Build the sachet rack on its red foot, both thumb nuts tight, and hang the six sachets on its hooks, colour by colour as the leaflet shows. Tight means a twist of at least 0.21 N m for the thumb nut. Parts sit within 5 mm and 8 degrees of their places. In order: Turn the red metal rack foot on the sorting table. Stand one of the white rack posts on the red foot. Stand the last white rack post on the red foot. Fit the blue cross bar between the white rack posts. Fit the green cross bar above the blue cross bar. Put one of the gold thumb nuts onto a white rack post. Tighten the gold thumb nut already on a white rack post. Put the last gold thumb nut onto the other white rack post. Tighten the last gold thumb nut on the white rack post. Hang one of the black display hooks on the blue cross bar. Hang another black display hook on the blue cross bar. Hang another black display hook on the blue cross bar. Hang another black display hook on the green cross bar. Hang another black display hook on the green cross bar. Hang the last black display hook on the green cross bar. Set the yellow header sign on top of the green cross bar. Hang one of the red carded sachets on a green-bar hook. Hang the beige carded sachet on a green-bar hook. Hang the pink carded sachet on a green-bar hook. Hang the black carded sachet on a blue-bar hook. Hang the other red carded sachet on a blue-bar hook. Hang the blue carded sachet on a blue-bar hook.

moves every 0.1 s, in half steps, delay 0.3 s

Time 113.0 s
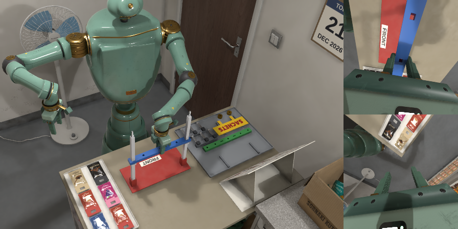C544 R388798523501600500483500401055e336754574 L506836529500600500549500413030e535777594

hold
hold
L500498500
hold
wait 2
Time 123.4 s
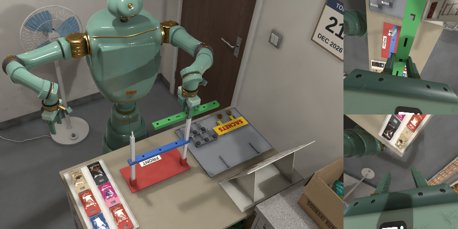C544 R388799523501600500483500401055e336754574 L531776531501600500549500413030e549740598

hold
hold
hold
hold
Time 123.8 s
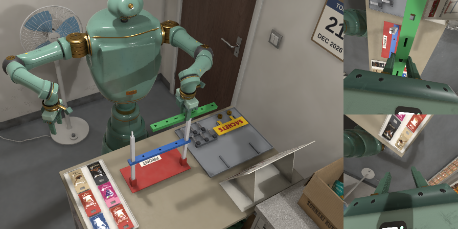C544 R389799523501600500483500401055e336754574 L530780531500600500549500413030e549742598

L503500501
hold
L501498502
hold
hold
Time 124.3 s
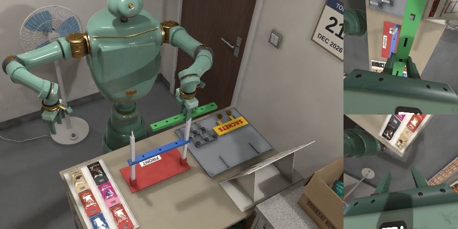C544 R389799523501600500483500401055e336754574 L530780531500600500549500413030e549742598

L487498500
L469498500
L446496495
L429496492
L420496492
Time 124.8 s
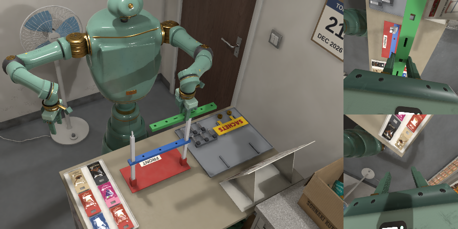C544 R389798523501600500483500401055e336754574 L529780531500600500550500413030e549742598

L423498493
L437498495
L454502496501500502500
L477508498
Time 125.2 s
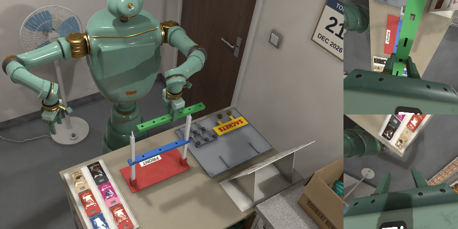C544 R388799523501600500483500401055e336754574 L514780529501600500549500413030e542741594

L491514500
hold
hold
L499498503
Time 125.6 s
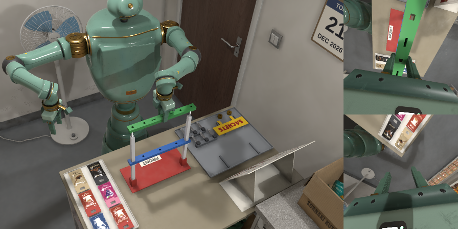C544 R388799523501600500483500401055e336754574 L506781528500600501550501413030e535741592

hold
hold
L500502500
L500506500
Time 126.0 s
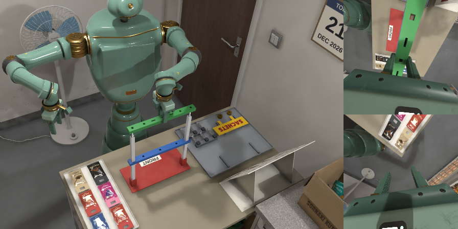C544 R388799523501600500483500401055e336754574 L506782528500600501549501413030e535741592

L498508501
L499508503
L501510502
L501510502
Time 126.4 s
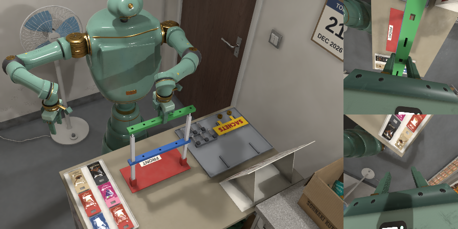C544 R388799523501600500483500401055e336754574 L506783528500600501549501413030e535742592

L501508502
L500508500
L500508500
L499508503
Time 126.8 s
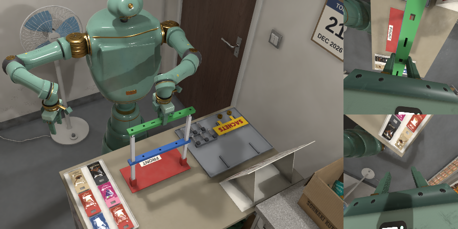C544 R389799523501600500483500401055e336754574 L505785528500600501549501413030e536743592

L499508503
L501510502
L500510500
L500508500
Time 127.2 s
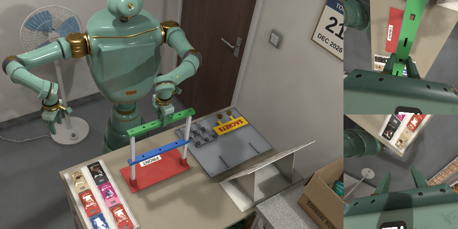C544 R388799523501600500483500401055e336754574 L505787528500600501549501413030e536745592

L501508502
L501508502
L501508502
L498508501
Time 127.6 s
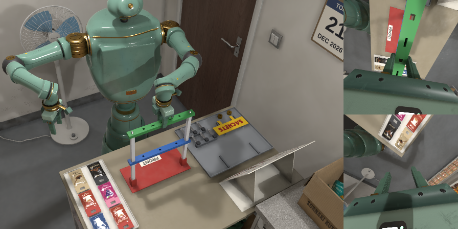C544 R388799523501600500483500401055e336754574 L505790528500600501549501413030e536746591

L498508501
L499508503
L500498500
L500498500
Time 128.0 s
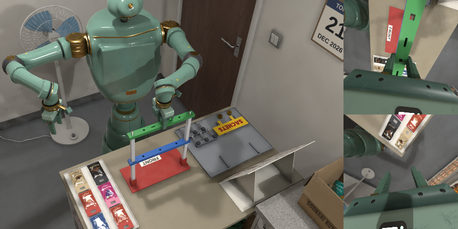C544 R388798523501600500483500401055e336754574 L506792528500600501549501413030e537747591

hold
hold
hold
hold
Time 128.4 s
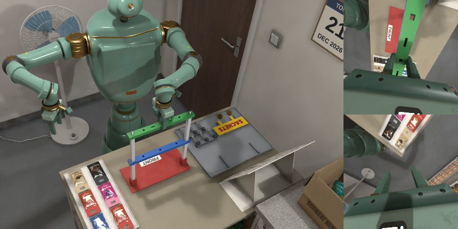C544 R389799523501600500483500401055e336754574 L505792528500600501549501413030e537747591

L501498502500500500516
L501500502
hold
hold
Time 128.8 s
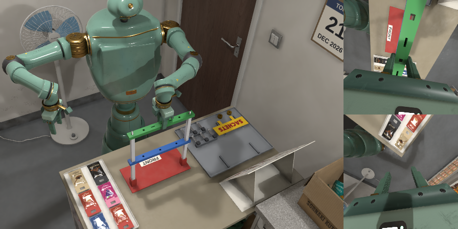C544 R388798523501600500483500401055e336754574 L505792528500600501549501413030e537747591

hold
L500490500
L500476500
L502458504
L504444509501496502494
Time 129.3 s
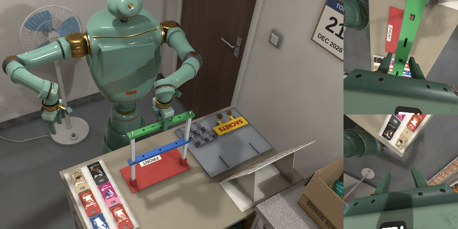C544 R388799523501600500483500401055e336754574 L506792528500600501549501413046e537748592

L521452530506488513500
L542470558511476528500
L561486579517466539504
L572492592519460544500
